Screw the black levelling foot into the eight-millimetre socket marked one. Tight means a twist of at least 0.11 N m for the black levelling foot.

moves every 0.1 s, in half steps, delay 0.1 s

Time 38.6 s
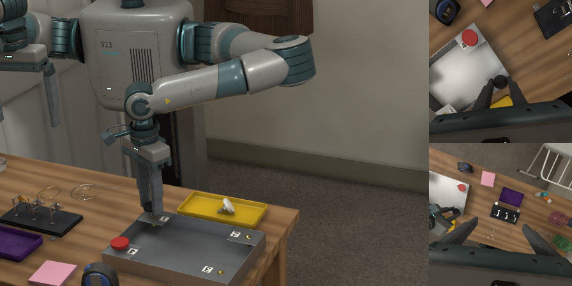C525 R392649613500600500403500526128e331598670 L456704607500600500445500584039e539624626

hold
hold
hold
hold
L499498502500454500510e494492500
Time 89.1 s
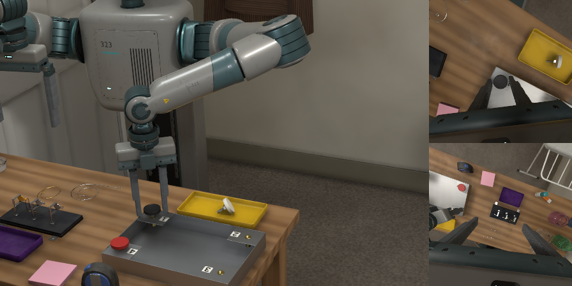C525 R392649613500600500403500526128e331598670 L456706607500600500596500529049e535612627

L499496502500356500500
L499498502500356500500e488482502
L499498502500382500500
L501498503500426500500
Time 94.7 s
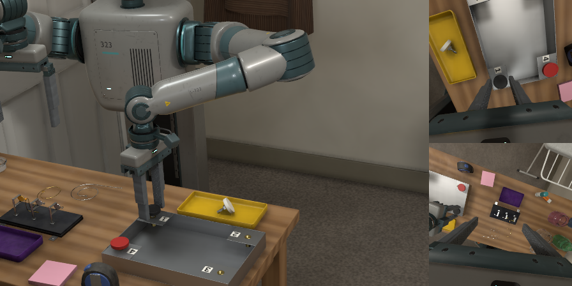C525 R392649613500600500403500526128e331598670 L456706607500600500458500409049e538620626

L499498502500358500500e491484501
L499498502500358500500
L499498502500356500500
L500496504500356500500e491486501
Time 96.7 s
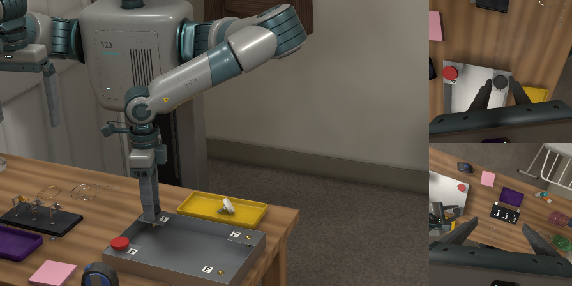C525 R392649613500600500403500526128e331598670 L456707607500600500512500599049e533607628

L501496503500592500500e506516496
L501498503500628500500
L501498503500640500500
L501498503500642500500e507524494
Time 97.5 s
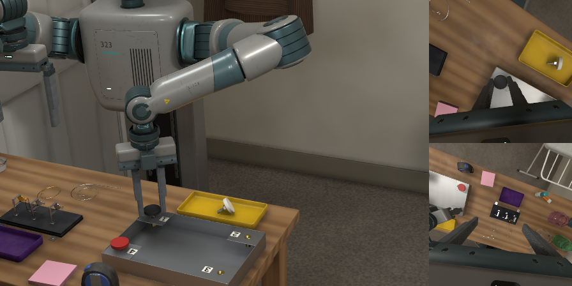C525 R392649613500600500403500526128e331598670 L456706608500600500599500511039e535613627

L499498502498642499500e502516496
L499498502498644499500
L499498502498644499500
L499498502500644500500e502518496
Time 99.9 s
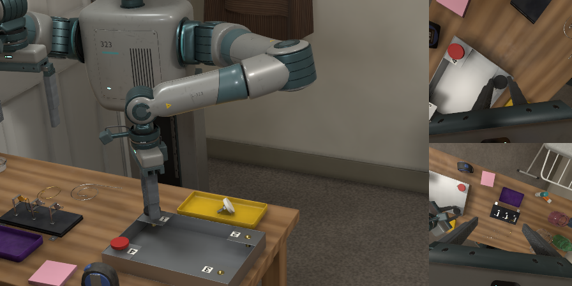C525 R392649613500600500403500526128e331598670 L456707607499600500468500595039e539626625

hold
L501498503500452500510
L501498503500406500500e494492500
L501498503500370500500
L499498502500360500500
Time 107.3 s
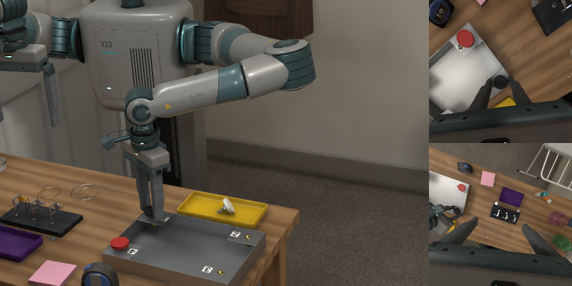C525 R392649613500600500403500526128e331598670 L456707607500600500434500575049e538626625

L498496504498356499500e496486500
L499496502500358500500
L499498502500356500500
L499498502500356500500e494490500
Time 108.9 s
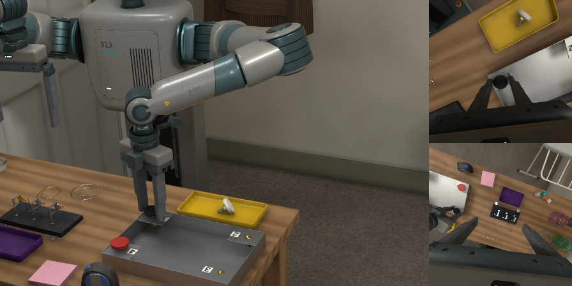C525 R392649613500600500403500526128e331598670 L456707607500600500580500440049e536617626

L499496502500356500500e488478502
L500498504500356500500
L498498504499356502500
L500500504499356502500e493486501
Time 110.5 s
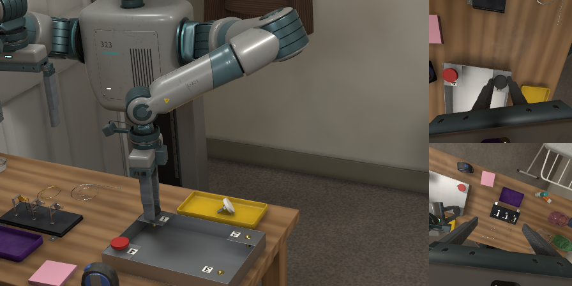C525 R392649613500600500403500526128e331598670 L456707607500600500523500597039e534609628

L499500502500640500500e507524494
L499500502500644500500
L499500502500644500500e502520494
L499500502500644500500
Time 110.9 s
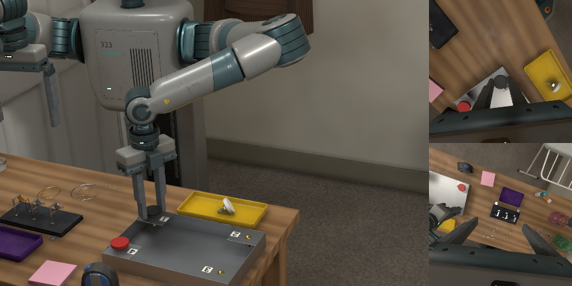C525 R392649613500600500403500526128e331598670 L456707607500600500586500550039e535612627

L499500502500644500500e504520495
L499500502500644500500
L499500502500644500500e500518496
L499500502500644500500
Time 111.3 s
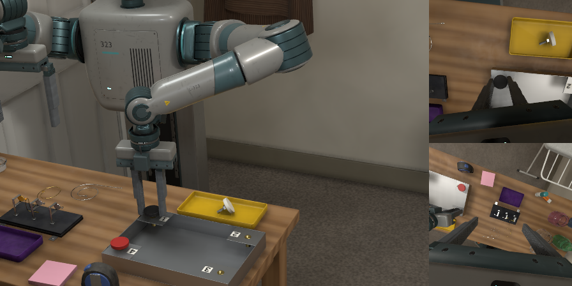C525 R392649613500600500403500526128e331598670 L456707607500600500595500470039e536615626

L499500502500644500500
L499500502500644500500e500516496
L499500502500644500500
L499500502500644500500
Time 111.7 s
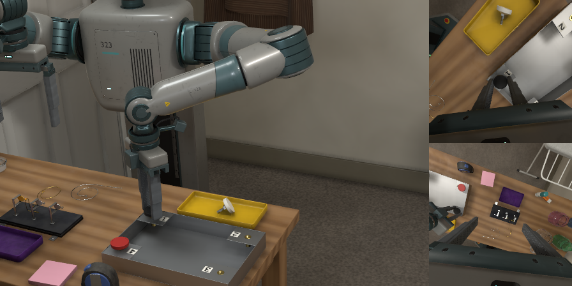C525 R392649613500600500403500526128e331598670 L456707607500600500541500409039e537618626

L499500502500644500500e502516496
L499500502500644500500
L499500502500642500500
L499500502500642500500e499512497
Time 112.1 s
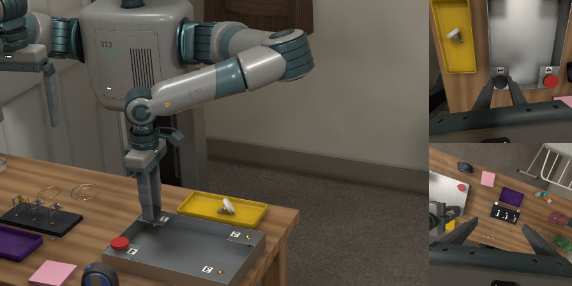C525 R392649613500600500403500526128e331598670 L456707607500600500460500408039e537620626

L499500502500644500500
L499500502500644500500
L499500502500644500500e503516497
L499500502500644500500
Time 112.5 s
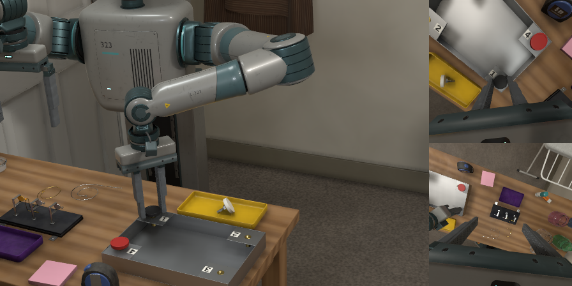C525 R392649613500600500403500526128e331598670 L456707607500600500405500468039e538623625

L499500502500644500500e499510497
L499500502500644500500
L499500502500644500500
L499500502500644500500e499512497
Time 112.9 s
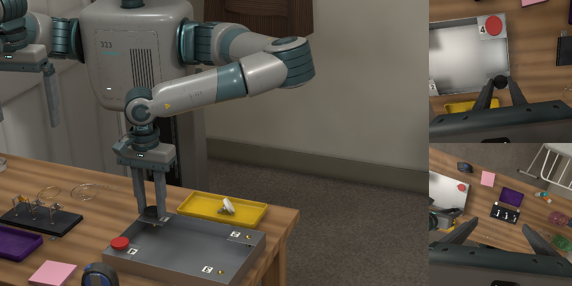C525 R392649613500600500403500526128e331598670 L456707607500600500413500549039e538624625

L499500502500636500500
L499500502500598500500
hold
hold
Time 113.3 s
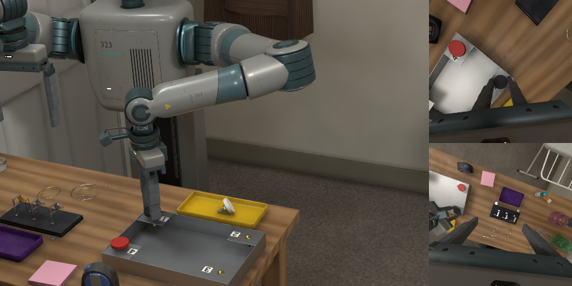C525 R392649613500600500403500526128e331598670 L456707607500600500466500594039e538626625

hold
hold
hold
L499500502500454500510
L499500502500406500500e498496499
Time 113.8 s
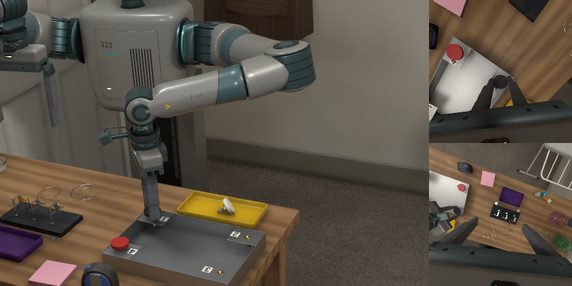C525 R392649613500600500403500526128e331598670 L456707607500600500470500595039e538626625

L499498502500370500500
L499496502500358500500e494486500
L498496504500356500500
L498498504500356500500
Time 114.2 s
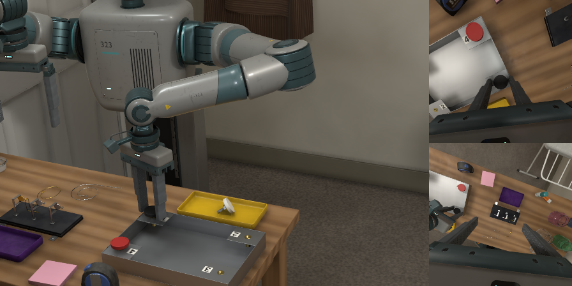C525 R392649613500600500403500526128e331598670 L456707607500600500420500560049e538625625

L499498502498356499500e494490500
L499498502498358499500
L499498502500358500500e496486500
L498498504500356500500
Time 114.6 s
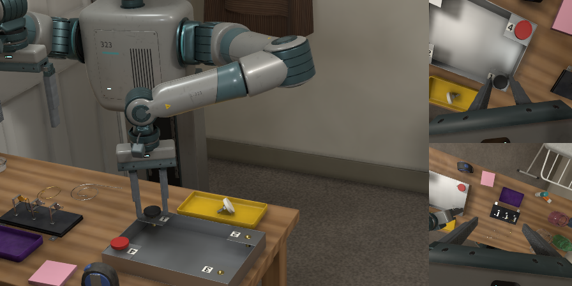C525 R392649613500600500403500526128e331598670 L456707607500600500402500481049e538623625

L501498503500356500500e496488500
L499498502500356500500
L499498502500356500500e491484501
L499498502500356500500
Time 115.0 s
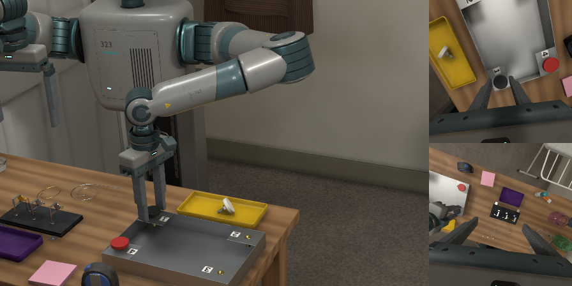C525 R392649613500600500403500526128e331598670 L456707607500600500448500414049e538621626

L499498502500356500500
L499496502500358500500
L499498502500358500500e494490500
L499498502500356500500
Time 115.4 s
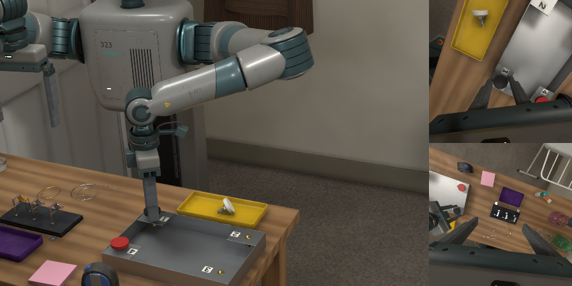C525 R392649613500600500403500526128e331598670 L456707607500600500529500404049e537619626

L499498502500356500500e491482501
L500498504500356500500
L499496502500356500500e491482501
L499498502500356500500
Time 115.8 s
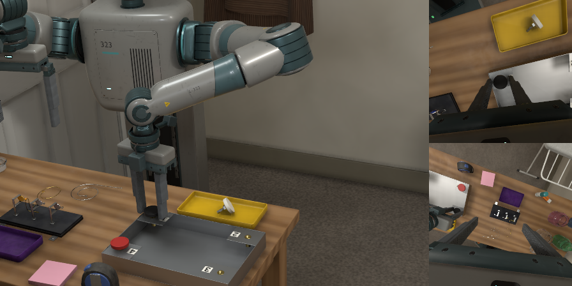C525 R392649613500600500403500526128e331598670 L456707607500600500590500457049e536616626

L499498502500356500500e491486501
L499498502500358500500
L499498502500358500500e490480502
L501498503500356500500
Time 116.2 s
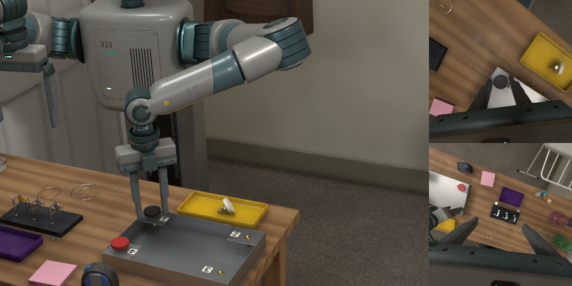C525 R392649613500600500403500526128e331598670 L456707607500600500592500538049e535614627

L499498502500356500500
L499496502500364500500e490482502
L499498502500404500500
L499498502498448499500
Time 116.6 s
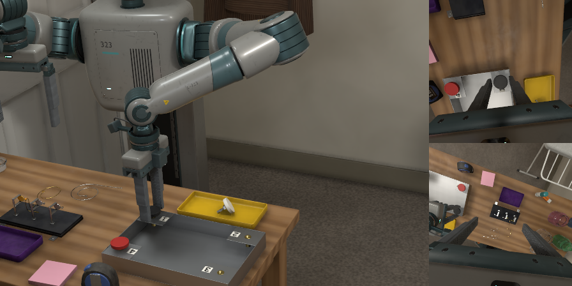C525 R392649613500600500403500526128e331598670 L456707607500600500534500594049e534610627

L498498504
hold
hold
hold
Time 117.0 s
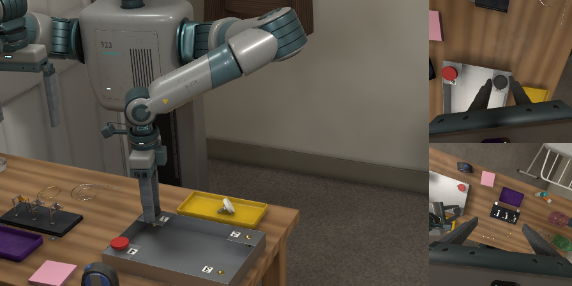C525 R392649613500600500403500526128e331598670 L456707607500600500512500599049e533609627

L499498502500544500488
L499498502500588500500
L499498502502622501500e507522494
L499498502500634500500
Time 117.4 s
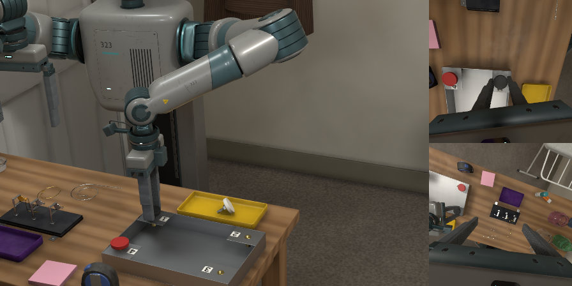C525 R392649613500600500403500526128e331598670 L456707607500600500531500595039e534610627

L499498502500636500497
L499498502500636500500e504520495
L499498502500636500500
L499498502500636500500
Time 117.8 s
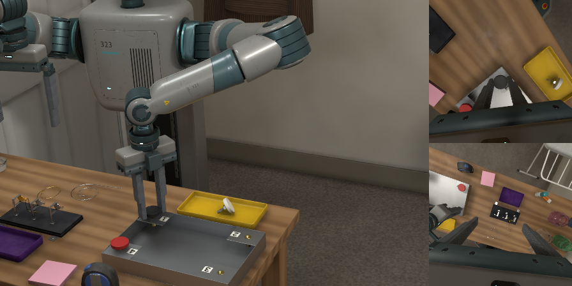C525 R392649613500600500403500526128e331598670 L456707608500600500589500545039e535614627

L499498502500636500500e502516496
L499498502500636500500
L499498502500638500500
L499498502500638500500e500516496
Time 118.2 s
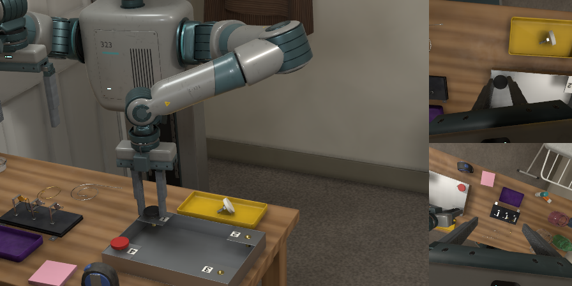C525 R392649613500600500403500526128e331598670 L456707608500600500595500469039e536616626

L499498502500636500500
L499498502500636500500
L499498502500636500500e502516496
L499498502500634500500
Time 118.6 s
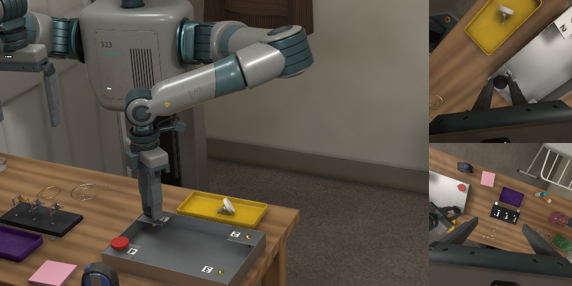C525 R392649613500600500403500526128e331598670 L456707608500600500544500410039e537619626

L499498502500626500500
L499498502500616500500e499512497
L499498502500608500500
L499498502500604500500
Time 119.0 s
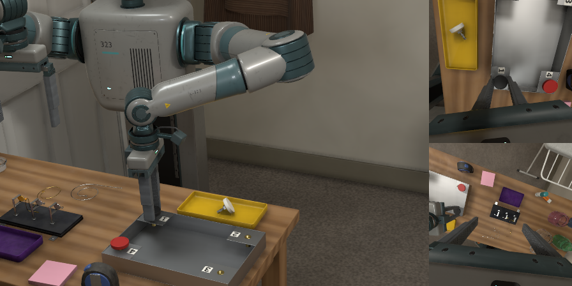C525 R392649613500600500403500526128e331598670 L456707607500600500471500404039e537621626

L499498502500604500500e499510497
L499498502499604502500
L498498504499604502500
L498498504500600500507e499508497
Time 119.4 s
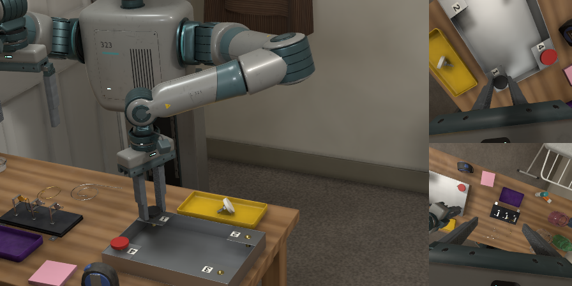C525 R392649613500600500403500526128e331598670 L457707607500600500422500437040e538622626

L499498502498572499506
hold
hold
hold
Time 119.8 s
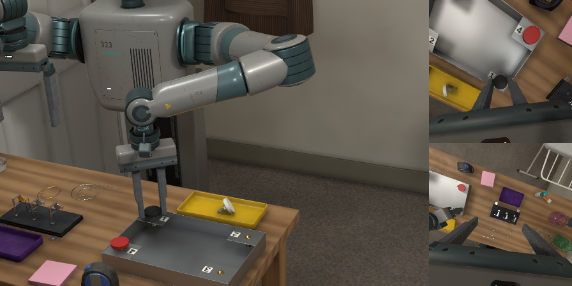C525 R392649613500600500403500526128e331598670 L456707607500600500403500477040e538623625

hold
L499498502500502500500
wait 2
L499498502500524500500
L499498502500546500500
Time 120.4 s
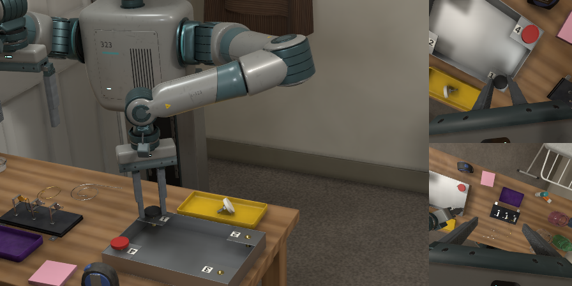C525 R392649613500600500403500526128e331598670 L456707607500600500402500478039e538623625

L499498502500564500500
L498498504500566500500
L498498504500550500500
hold
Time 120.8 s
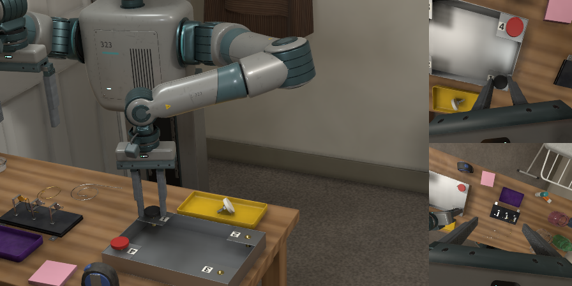C525 R392649613500600500403500526128e331598670 L456707607500600500401500511040e538624625

hold
hold
hold
L499498502500502500517
hold
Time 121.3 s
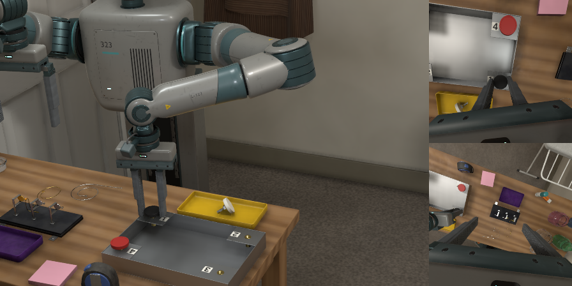C525 R392649613500600500403500526128e331598670 L456707608500600500402500518039e538625625

hold
hold
L499496502500500500504
L499488502
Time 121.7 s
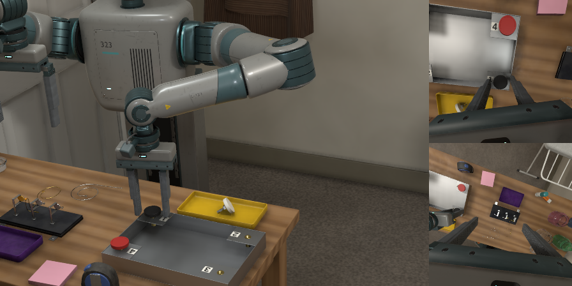C525 R392649613500600500403500526128e331598670 L456707607500600500402500519056e538625625

L499476502500500500507e499486502
L499454502e500474504
L499434502498500499508e497462507
L499416502e501460509
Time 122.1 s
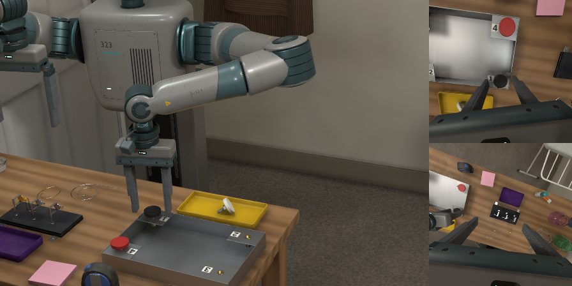C525 R392649613500600500403500526128e331598670 L456704607500600500402500519067e538623626

L498404504500500500508e502456512
L498398504e499454513
L498400504500500500507e497456512
L499416502e494460510
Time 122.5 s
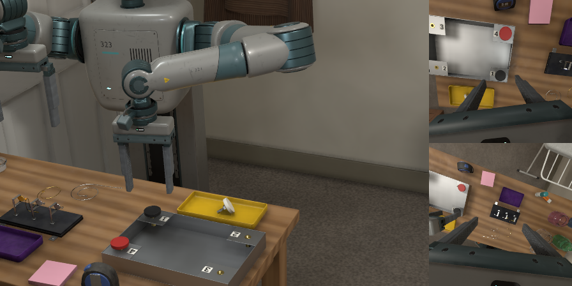C525 R392649613500600500403500526128e331598670 L456690607500600500402500519083e539615628

L499438502
L499466502
hold
L499494502
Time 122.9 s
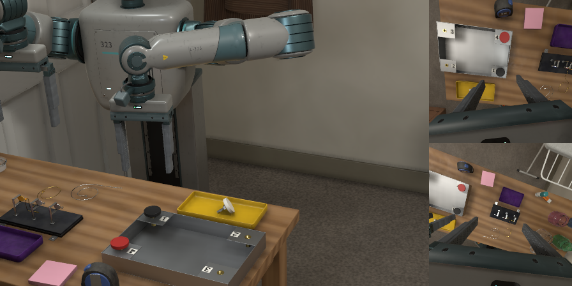C525 R392649613500600500403500526128e331598670 L456678607500600500402500519090e539609630

hold
hold
hold
hold
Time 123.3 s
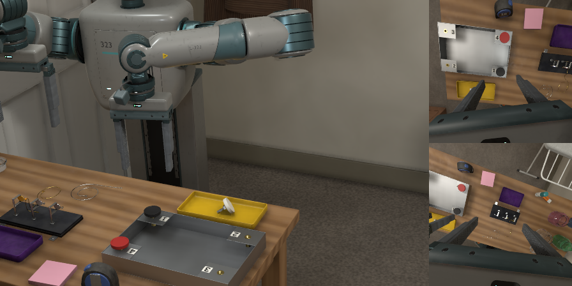C525 R392649613500600500403500526128e331598670 L456678607500600500402500519090e539609630

hold
hold
hold
hold
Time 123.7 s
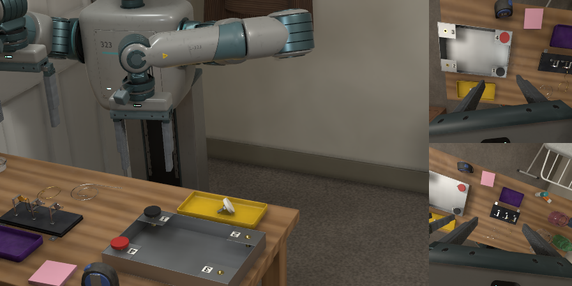C525 R392649613500600500403500526128e331598670 L456678607500600500402500519090e539609630

done
